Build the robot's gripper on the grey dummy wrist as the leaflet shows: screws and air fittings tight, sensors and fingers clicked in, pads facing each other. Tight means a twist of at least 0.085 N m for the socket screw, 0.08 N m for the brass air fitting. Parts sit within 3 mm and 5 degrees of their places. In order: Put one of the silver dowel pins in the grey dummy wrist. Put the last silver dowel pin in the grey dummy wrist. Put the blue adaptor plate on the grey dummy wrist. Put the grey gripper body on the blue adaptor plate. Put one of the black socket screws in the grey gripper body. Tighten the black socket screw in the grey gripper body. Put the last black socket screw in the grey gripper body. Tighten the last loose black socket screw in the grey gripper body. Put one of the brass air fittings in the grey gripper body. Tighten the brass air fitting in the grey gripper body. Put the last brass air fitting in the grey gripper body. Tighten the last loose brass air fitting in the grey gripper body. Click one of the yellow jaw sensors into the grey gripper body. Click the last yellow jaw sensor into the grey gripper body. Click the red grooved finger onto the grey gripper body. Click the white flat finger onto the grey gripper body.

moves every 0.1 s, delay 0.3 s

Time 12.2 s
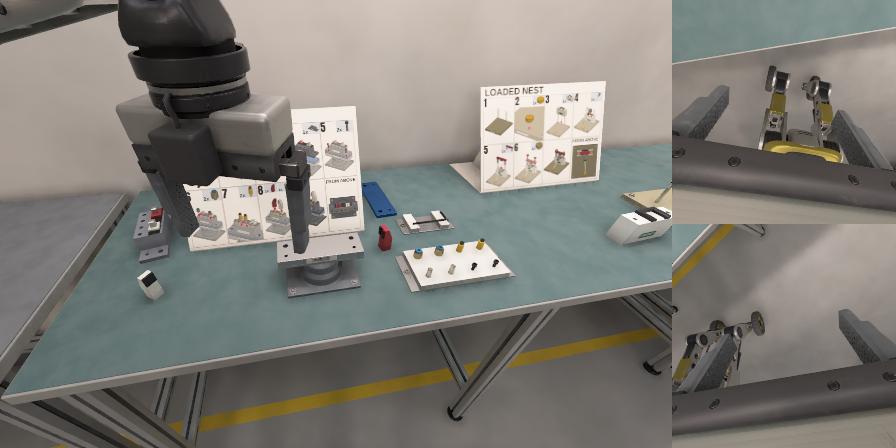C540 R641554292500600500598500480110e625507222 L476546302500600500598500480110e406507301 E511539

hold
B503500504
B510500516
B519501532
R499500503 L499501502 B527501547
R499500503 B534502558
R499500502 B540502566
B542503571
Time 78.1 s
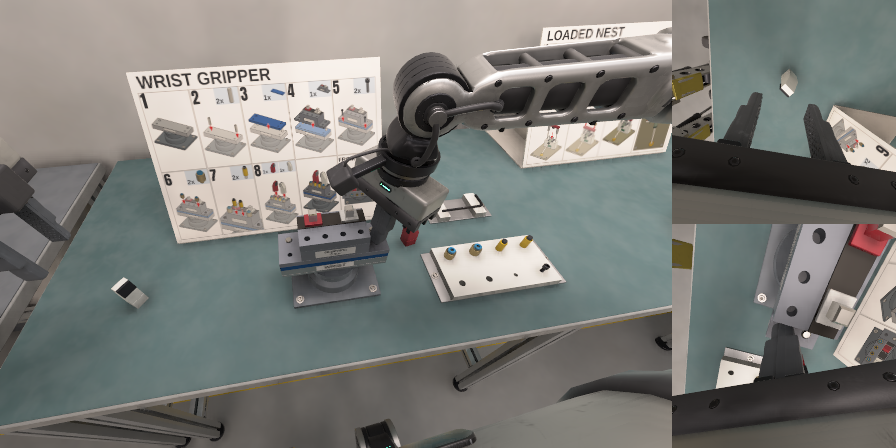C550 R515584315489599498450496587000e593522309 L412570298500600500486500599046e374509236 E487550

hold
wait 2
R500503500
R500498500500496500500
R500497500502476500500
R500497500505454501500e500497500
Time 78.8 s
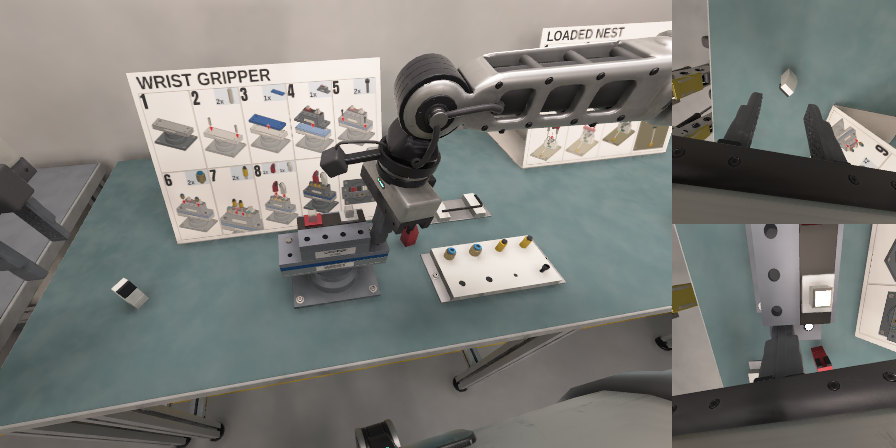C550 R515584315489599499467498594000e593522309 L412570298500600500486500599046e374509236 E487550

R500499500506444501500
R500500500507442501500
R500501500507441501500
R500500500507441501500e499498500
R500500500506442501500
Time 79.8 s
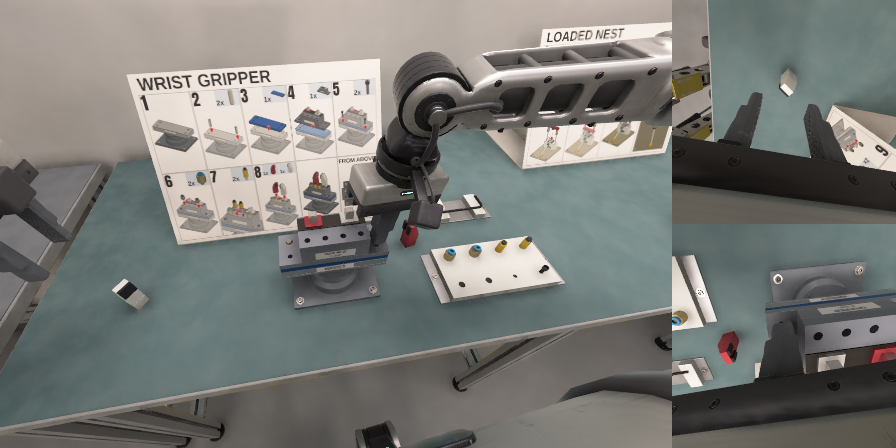C550 R515584315489599498414490450000e593523309 L412570297500600500486500599046e374510236 E487550

R500500500506442501500
R500501500506441501500e500499500
R500501500506441501500
R500500500507442501500
R500500500507442501500
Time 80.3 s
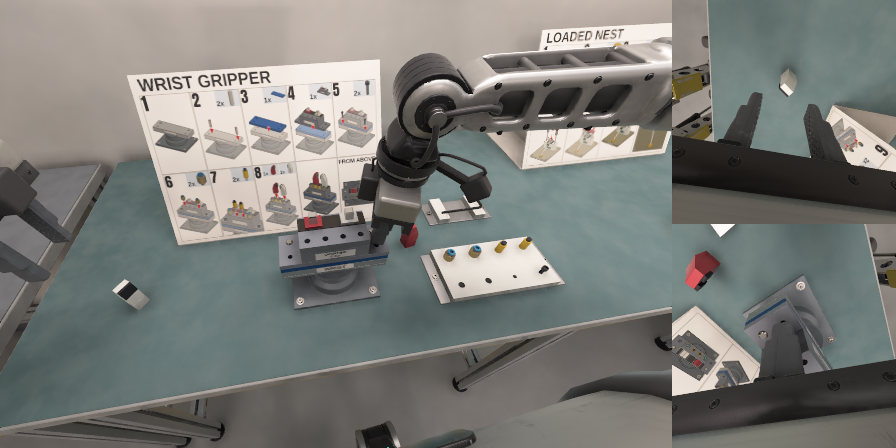C550 R515584315489599498505499400000e593524309 L412571298500600500486500599046e374510236 E487550

R500500500506441501500e500498500
R500500500506441501500
R500500500506441501500
R500500500506442501500
R500500501506442501500
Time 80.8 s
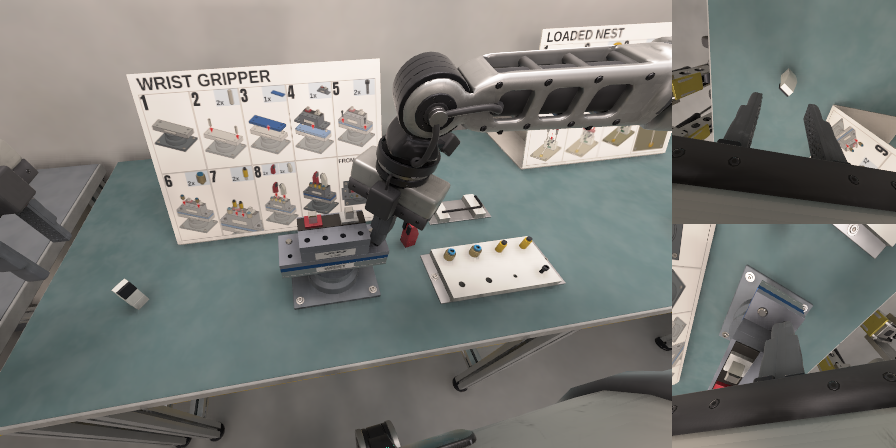C550 R515584315489599498591509459000e593524309 L412570298500600500486500599046e374510236 E487550

R500500500507441501500e499498500
R500500500507441501500
R500500500506442501500
R500501500506446501500
R500506500504465501500
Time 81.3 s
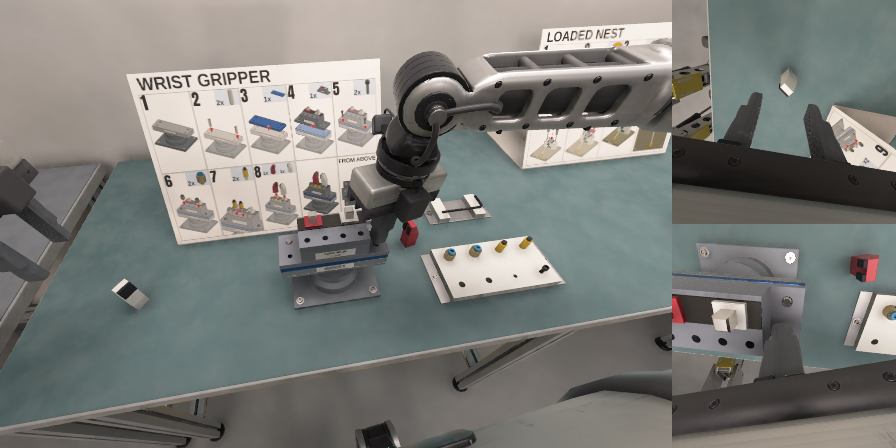C550 R515583315489599499578510562000e593524309 L412570297500600500486500599046e374510236 E487550

R500510500501491500500
R500508500498522499500e499501501
R500508500494546499500e498501501
R500508500493557499500e501501500
R500508500493560499500e501502500
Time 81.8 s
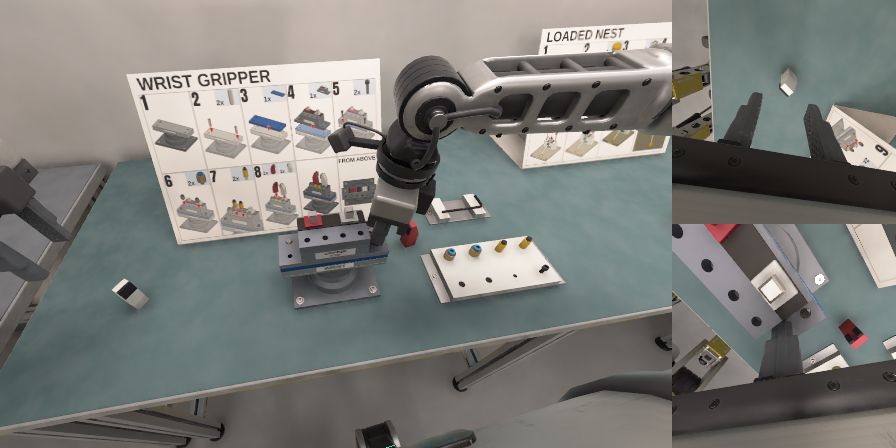C550 R515585315489599499532505595000e593525310 L412570298500600500486500599046e374510237 E487550

R500508500493560499500
R500508500492560499500
R500508500492560499500
R500508500493560499500
R500508500493560499500e501501500
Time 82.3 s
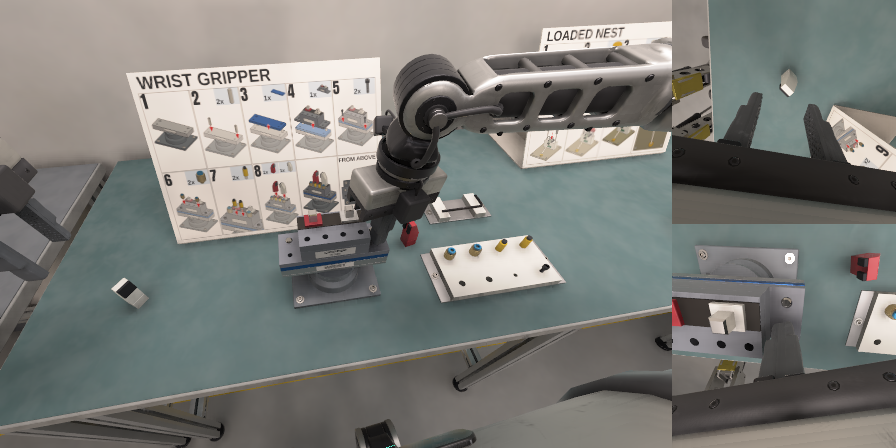C550 R515584315489599499597511521000e593525309 L412570298500600500486500599046e374509236 E487550

R500508500493560499500
R500508500492560499500
R500508500492560499500
R500508500493560499500e501501500
R500508500493560499500e498501501
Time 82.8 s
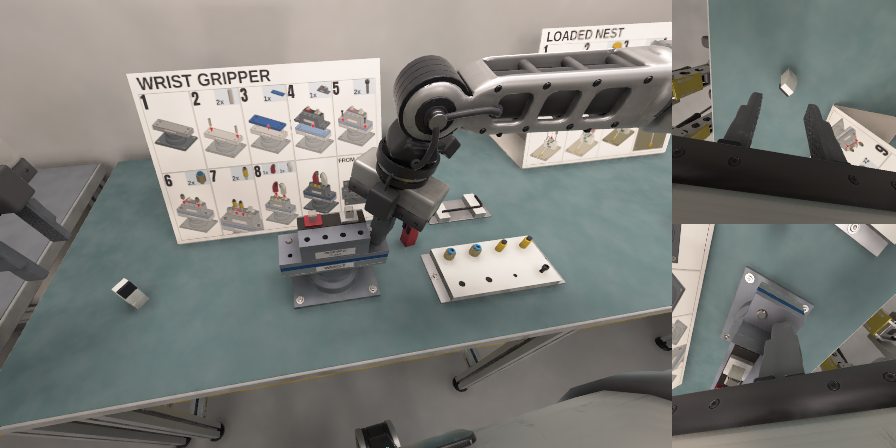C550 R515584315489599499563506423000e593525309 L412570298500600500486500599046e374510236 E487550

R500508500493560499500e500502500
R500508500493560499500e498503501
R500508500493560499500e500504500
R500508500493560499500e498504501
R500508500493560499500e498504501
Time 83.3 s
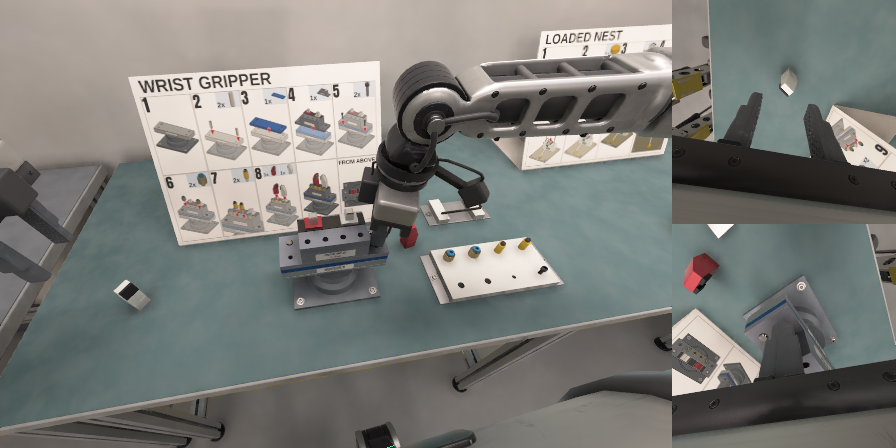C550 R515585315488599499461494408000e593525309 L412571298500600500486500599046e374510237 E487550

R500508500493560499500e500503500
R500508500493560499500e498503501
R500508500492560499500e500503500
R500508500492559499500e498503501
R500508500493560499500e498504501
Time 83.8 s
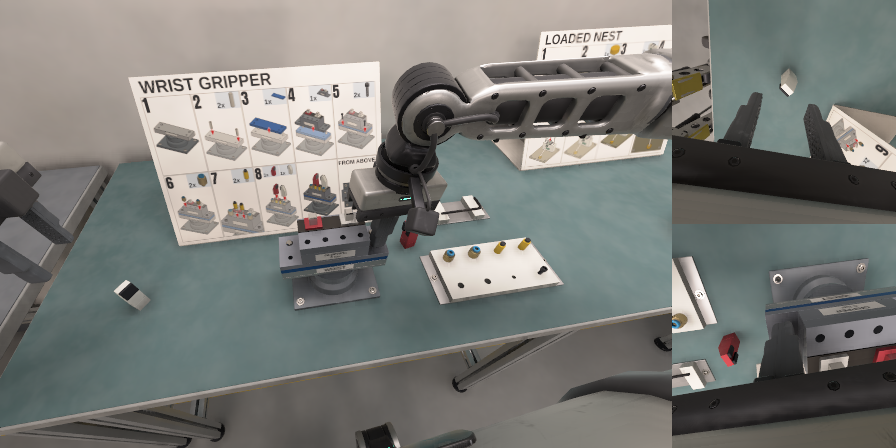C550 R515585315489599499401489504000e593525309 L412570298500600500486500599046e374510236 E487550

R500508500493560499500e500502500
R500508500493556499500e498503501
R500508500495536499500
hold
R500508500499503500500
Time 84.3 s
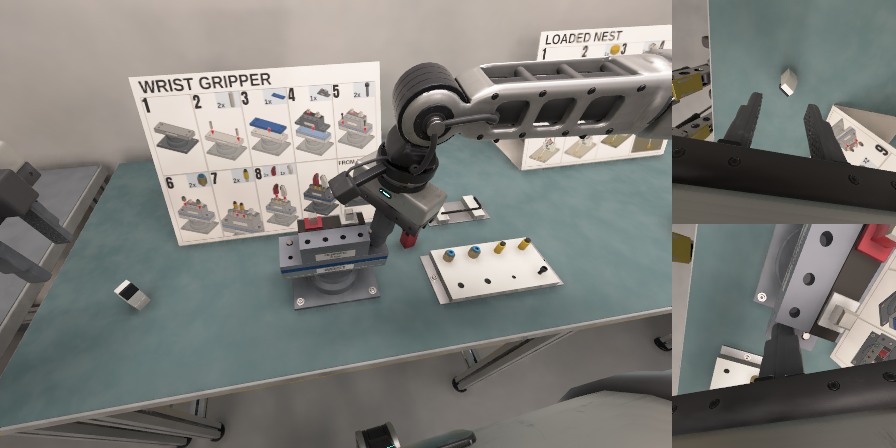C550 R515585315488599499447495585000e593526309 L412571298500600500486500599046e374510237 E487550

hold
hold
R500503500
R500498500500497500500
R500497500502477500500
R500498500505455501500
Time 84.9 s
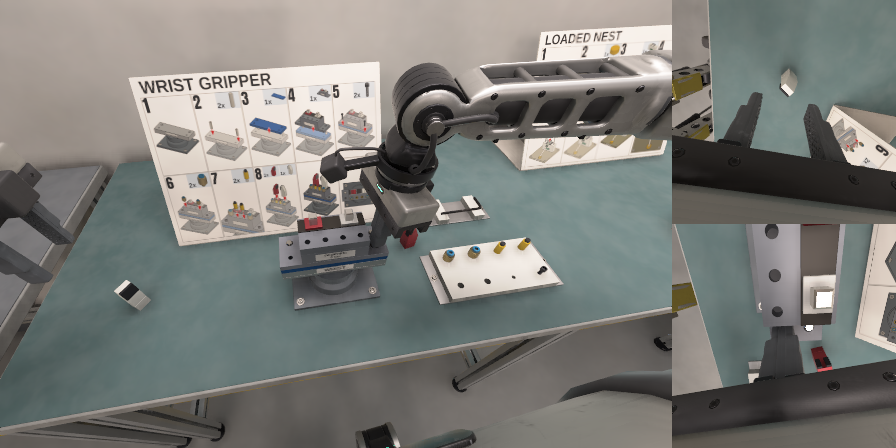C550 R515586315489599498466498594000e593526309 L412572298500600500486500599046e374510236 E487550

R500500500506444501500
R500500500507441501500e499497500
R500500500507441501500
R500500500507441501500
R500500500506442501500
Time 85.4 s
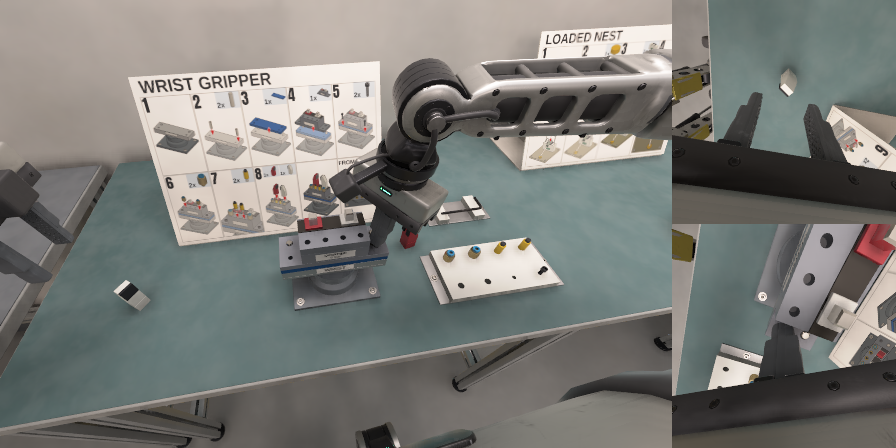C550 R515585315489599498416492554000e593526309 L412571298500600500486500599046e374510236 E487550

R500500500506442501500
R500500500506441501500e500499500
R500501500507441501500
R500500500507441501500
R500500500506442501500
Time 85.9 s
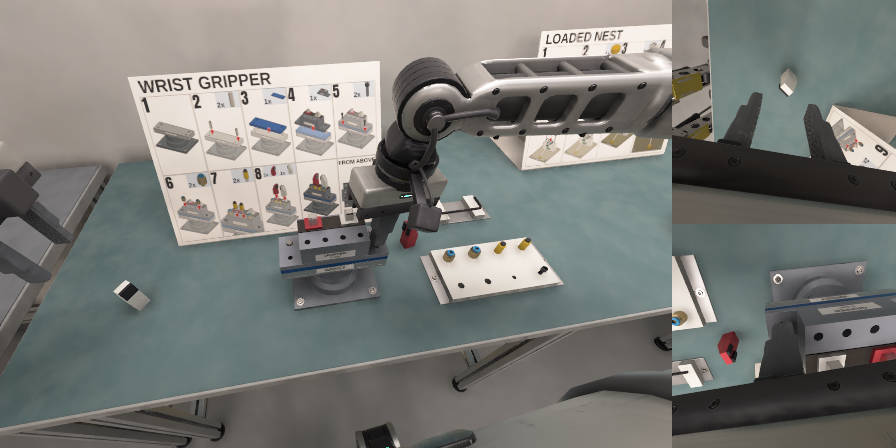C550 R515585315489599498414490450000e593526309 L412571298500600500486500599046e374510236 E487550

R500500500506442501500e499498500
R500501500506441501500
R500500500507441501500
R500500500506442501500
R500500500506442501500e500500500
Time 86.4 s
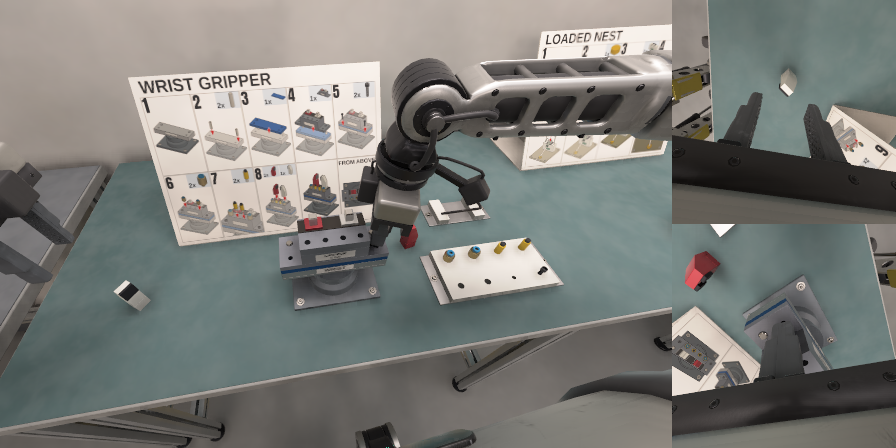C550 R515585315489599498505499400000e593526309 L412572297500600500486500599046e374510236 E487550

R500500500506441501500
R500500500507441501500
R500501500506441501500e501498500 Le500500499
R500500500506442501500
R500500500506442501500
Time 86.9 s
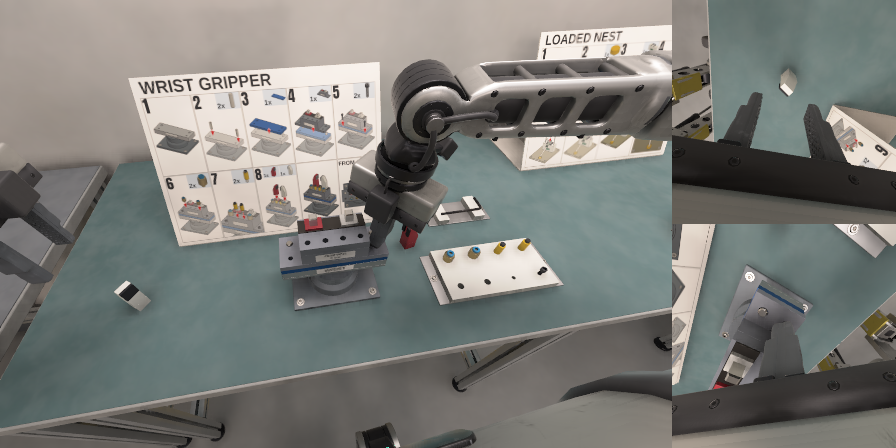C550 R515585315489599498591509459000e593527309 L412572298500600500486500599046e374510236 E487550

R500500500507441501500
R500500500507441501500
R500500500506441501500e499498500
R500501500506446501500
R500505500504466501500
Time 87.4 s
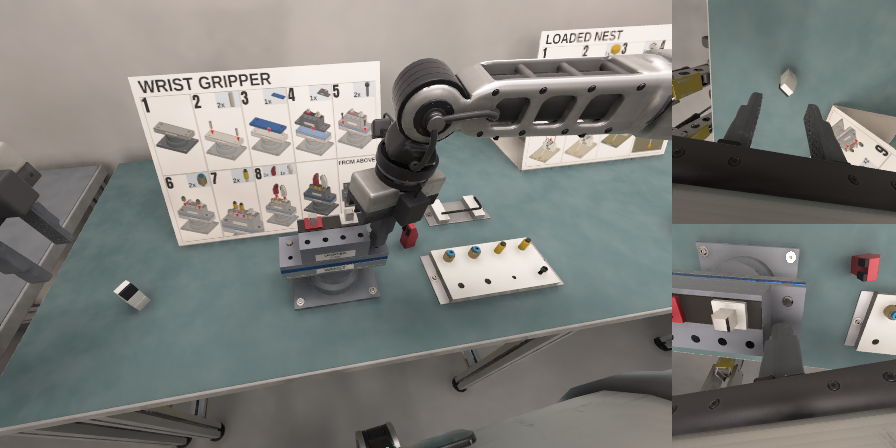C550 R515585315489599499571509570000e593527309 L412571298500600500486500599046e374510236 E487550

R500510500501491500500
R500508500497522499500
R500508500494546499500
R501508500493557499500e500502500
R501508500493560499500e500501500
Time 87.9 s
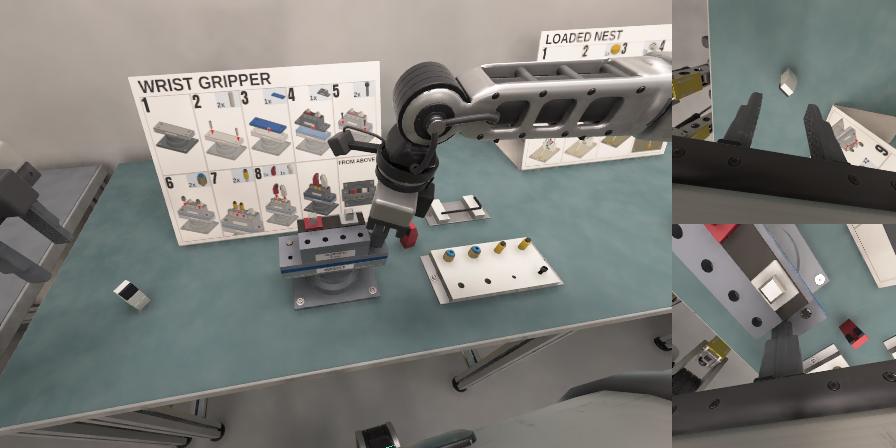C550 R515586315489599499531505595000e593527310 L412571298500600500486500599046e374510237 E487550

R501508500493560499500e498502500
R501508500493560499500
R501508500492560499500
R500508500492560499500
R500508499492560499500
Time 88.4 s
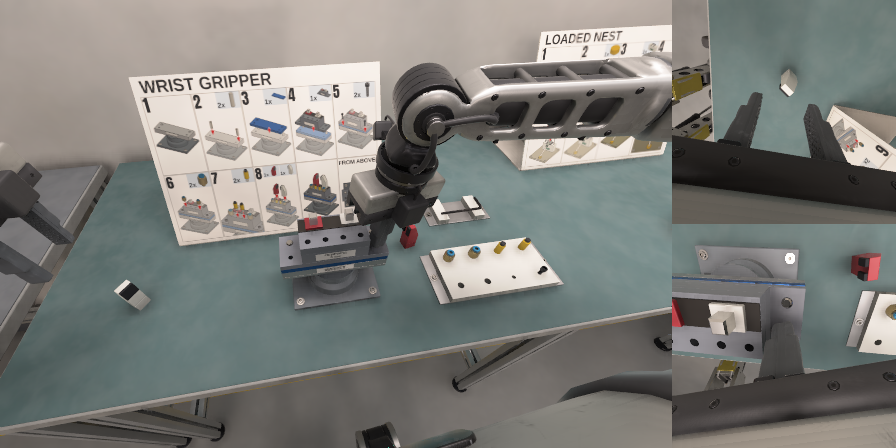C550 R515586315488599499597511521000e593527309 L412572298500600500486500599046e374510237 E487550

R500508499493560499500e498501501
R500508499493560499500
R500508499492560499500
R500508499492560499500
R500508499492560499500
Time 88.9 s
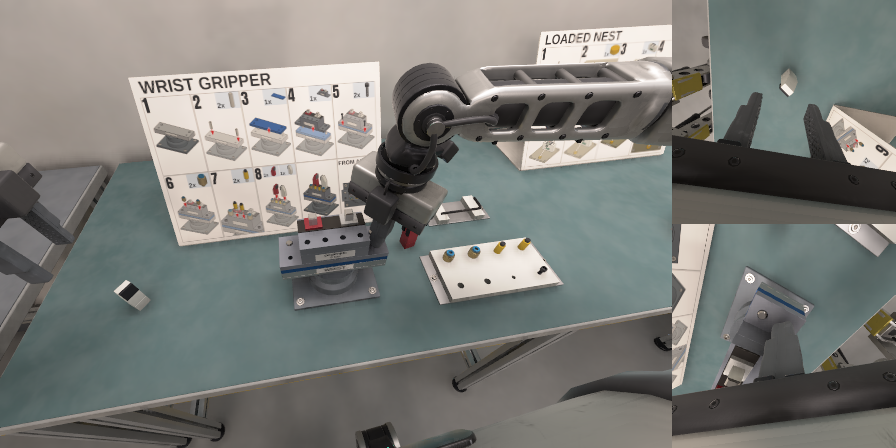C550 R515586315489599499563507423000e593527309 L412571298500600500486500599046e374510236 E487550

R500508499493559499500e500504500
R499508499493559499500e499500501
R499509499493560499500
R499508500492560499500
R499508500492560500500
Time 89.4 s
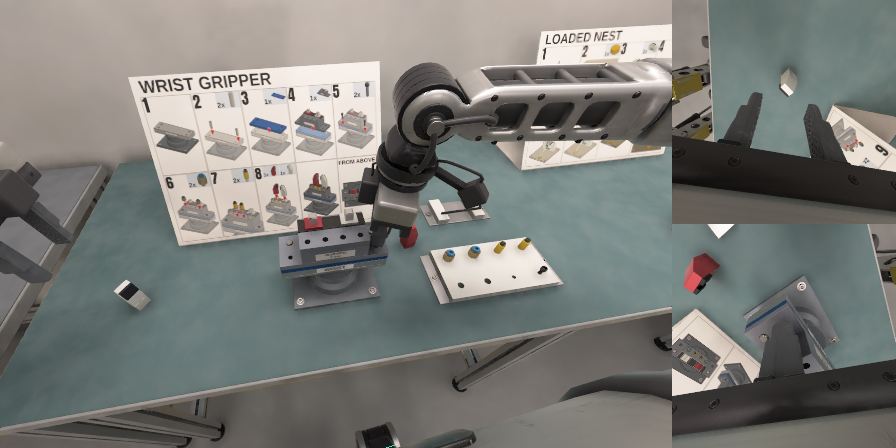C550 R515587315489599499461495408000e593529309 L412572298500600500486500599046e374510237 E487550

R499508500493560499500
R499509500493560499500e498503501
R499509500493560499500e500503500
R499509500493560499500e500503500 Le500500501
R499509500493560499500
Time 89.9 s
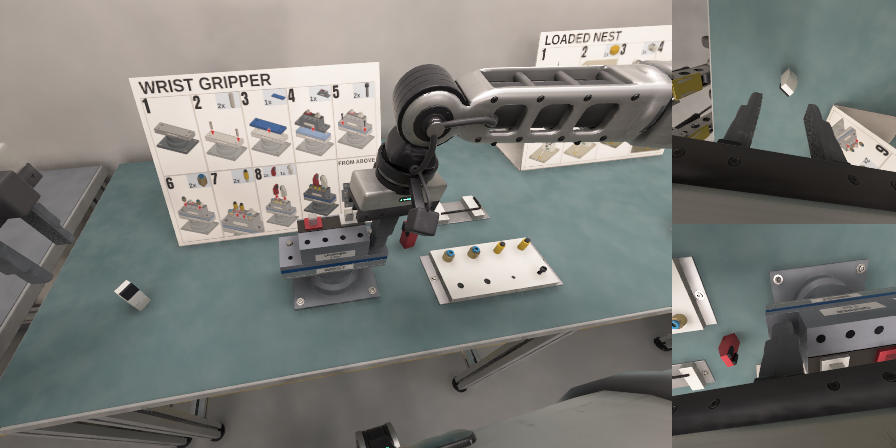C550 R515586315489599499401489493000e593529310 L412571298500600500486500599046e374510237 E487550

R499509500493560499500
R500509500493556499500
R500509500495536500500
hold
R500509500499503500500
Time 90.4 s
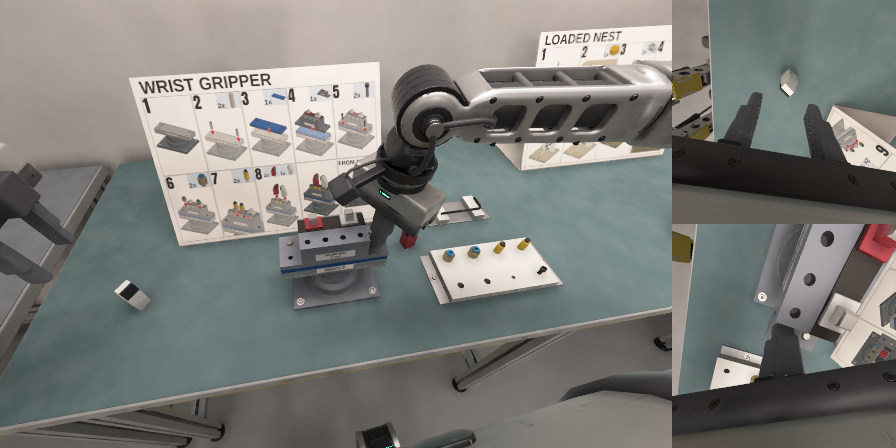C550 R515586315489599499447495585000e593530309 L412572298500600500486500599046e374510237 E487550

hold
hold
R500503500
R500499500500497500500
R500498500502477500500
R500498500505455501500e500495500
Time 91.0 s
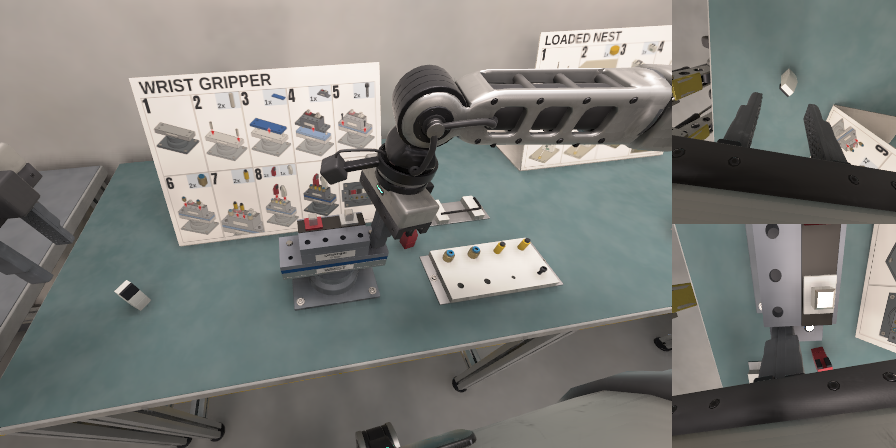C550 R515586315489599499466497594000e593530309 L412572298500600500486500599046e374510236 E487550

R499499500506444501500
R500500500507441501500
R500501500507441501500
R500500500507441501500
R500500500506442501500
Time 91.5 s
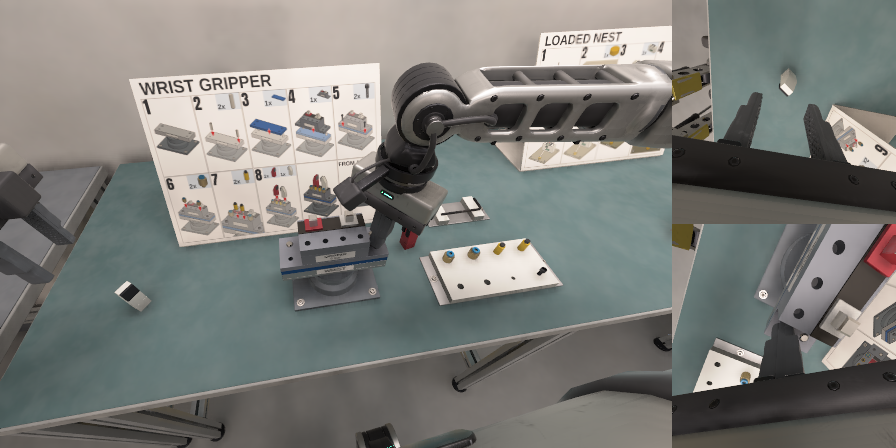C550 R515586315489599498411491544000e593530309 L412572298500600500486500599046e374510236 E487550

R500500500506442501500e500497500 Le500500499
R500500500507441501500
R500500500507441501500
R500500500506442501500
R500500501506442501500
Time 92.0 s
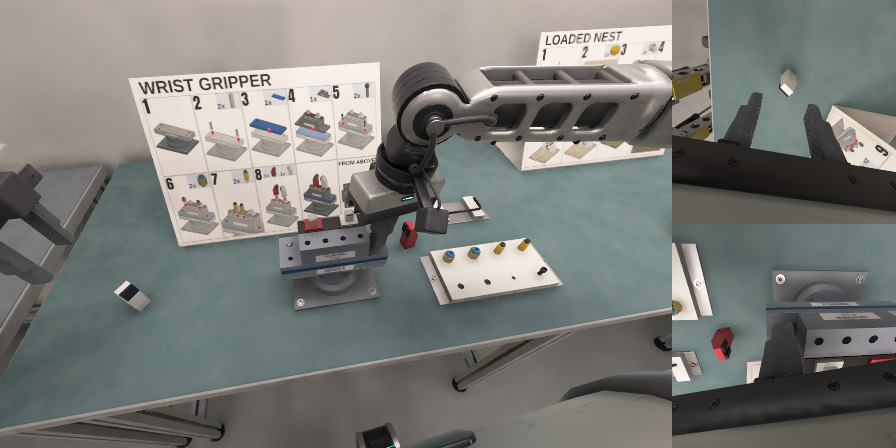C550 R515585315489599499428491432000e593529309 L412572297500600500486500599046e374510236 E487550

R500500500507441501500e500498500
R500501500507441501500
R500501500506441501500
R500500500506442501500
R500500500506442501500e501498500
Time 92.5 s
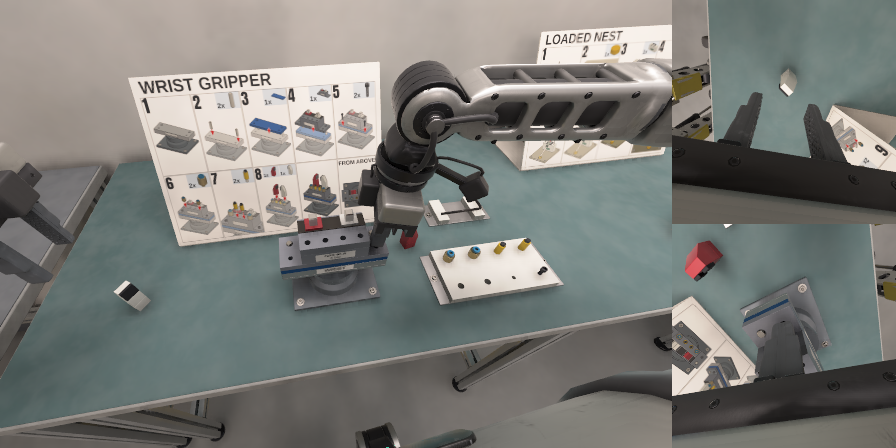C550 R515586315489599499516500401000e593529309 L412572298500600500486500599046e374510236 E487550

R500500500507441501500
R500500500507441501500
R500500500506442501500
R500500500506442501500e501498500
R500500500506441501500
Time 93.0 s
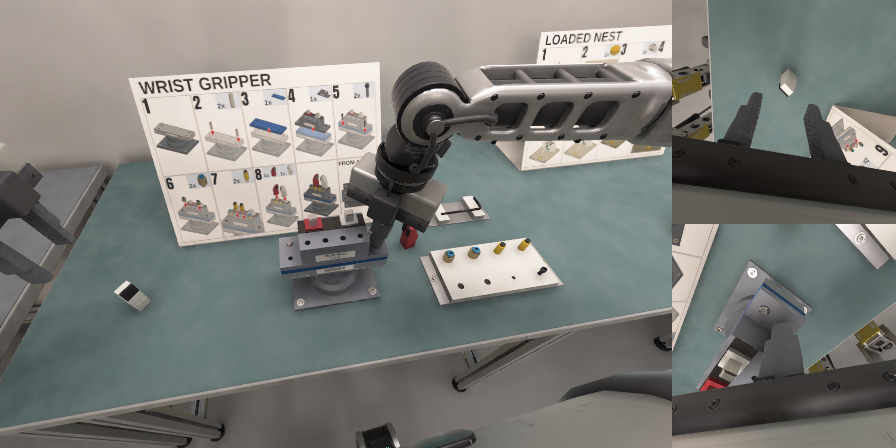C550 R515586315489599499595510469000e593529309 L412572298500600500486500599046e374510236 E487550

R500500500507441501500
R500500500507441501500
R500500500507442501500
R500501500506446501500e501497500
R500506500504465500500
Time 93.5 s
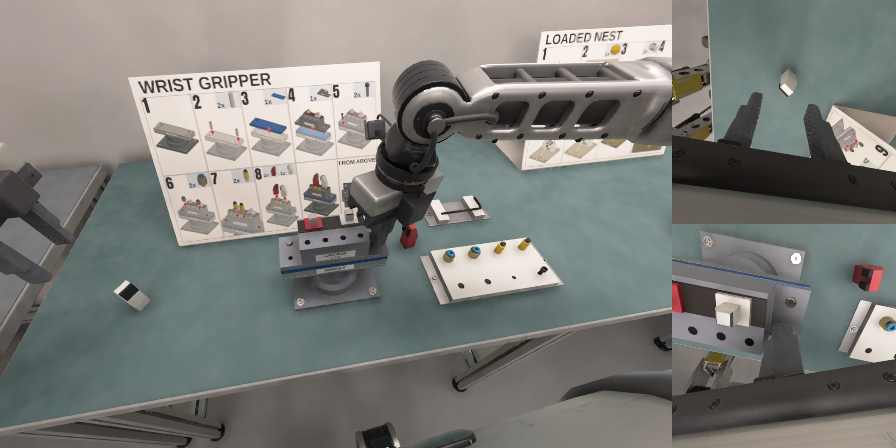C550 R515585315489599498571509570000e593529309 L412572297500600500486500599046e374510236 E487550

R500510500501491500500
R500509500497522500500
R500509500494546499500
R500509500493557498500
R500509500493560499500
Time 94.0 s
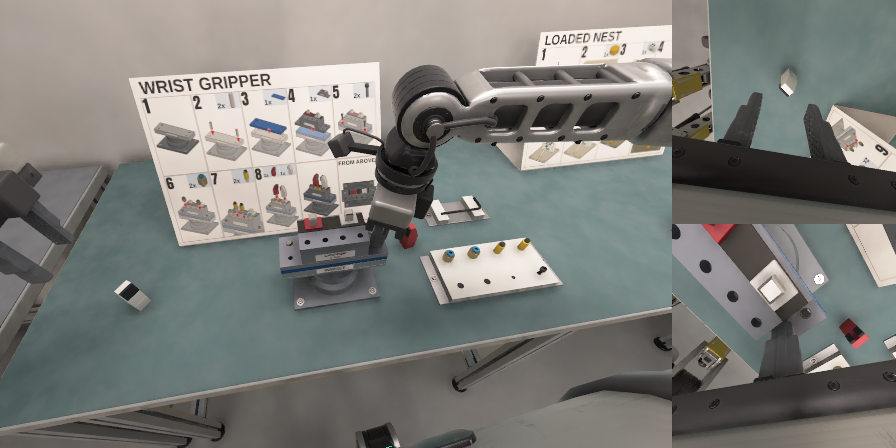C550 R515586315488599499539506592000e593529309 L412572298500600500486500599046e374510237 E487550

R500509500493561499500e501504500
R500509500492560499500e501503500
R500509500492560499500e501503500
R500509500493560499500e501503500
R500509499493560499500
